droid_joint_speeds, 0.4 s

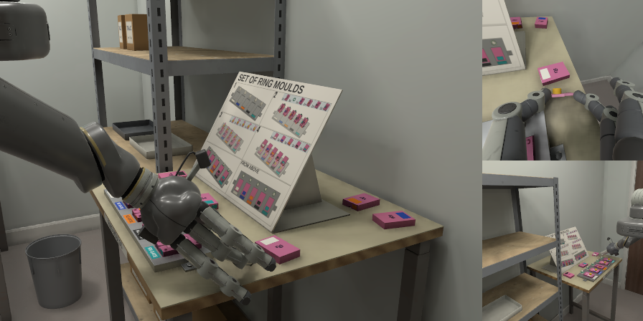R joints 113 98 31 133 -15 -55 25, 400 -236 29, 76 -24 -60, -28 -96 2, 41, tips 0 -33 176, 30 95 176, 0 31 178, -30 99 175. Torso joints 981. Base. Camera 95 -827 376, 45 85 -28, 89 -46 0

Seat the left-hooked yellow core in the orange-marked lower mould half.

[-0.05, 0.00, -0.04, -0.05, -0.12, -0.02, 0.15, 0.83, 0.000, 0.000, 0.000, 0.000, 0.000, 0.000, 0.000, 0.000, 0.000, 0.000, 0.000, 0.000, -0.001, 0.000, 0.000, 0.000]
